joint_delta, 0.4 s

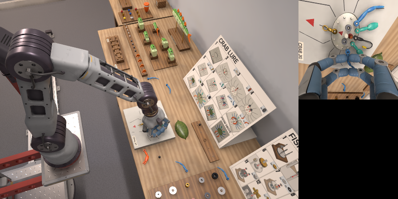R joints 9 8 126 -9 33 -23, 760 -89 37, 20 -12 -97, 92 38 14, 2, tips 18 -9 130, 18 9 130, -18 6 129, -18 -6 129. Torso joints 242. Camera 578 -514 929, 18 55 -82, 95 -30 1

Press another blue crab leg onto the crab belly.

R497503500509496477498t500504498i500496497m500496498r500504498
